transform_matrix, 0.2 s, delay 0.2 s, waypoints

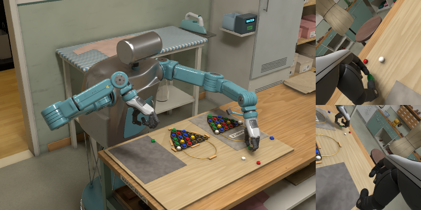R 450 -288 1026, 0 0 -100, 98 20 0, 21, tips 17 21 107, 17 72 108, 6 44 74. L 750 85 856, 1 0 -100, -80 59 0, 9, tips 17 -29 107, 18 -62 108, 6 -44 69. Base. Camera 1322 -1333 1842, -54 70 -46, 79 62 1
right matrix: -0.195 0.981 0.001 0.450 0.981 0.195 0.003 -0.288 0.003 0.002 -1.000 1.026; gripper: 0.021; thumb: 0.017 0.021 0.107; index: 0.017 0.072 0.108; middle: 0.006 0.044 0.074
left matrix: -0.594 -0.804 0.006 0.750 -0.804 0.594 0.001 0.085 -0.005 -0.004 -1.000 0.856; gripper: 0.009; thumb: 0.017 -0.029 0.107; index: 0.018 -0.062 0.108; middle: 0.006 -0.044 0.069
base: 0.000 0.000 0.000

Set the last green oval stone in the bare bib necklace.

right matrix: -0.192 0.981 0.000 0.450 0.981 0.192 0.000 -0.288 0.000 0.000 -1.000 1.026; gripper: 0.022; index: 0.017 0.071 0.108; middle: 0.006 0.044 0.073
left matrix: -0.479 -0.878 0.005 0.660 -0.878 0.479 0.004 0.075 -0.006 -0.002 -1.000 0.865; gripper: 0.000; thumb: 0.017 -0.035 0.104; index: 0.019 -0.054 0.105; middle: 0.006 -0.044 0.066
base: 0.000 0.000 0.001
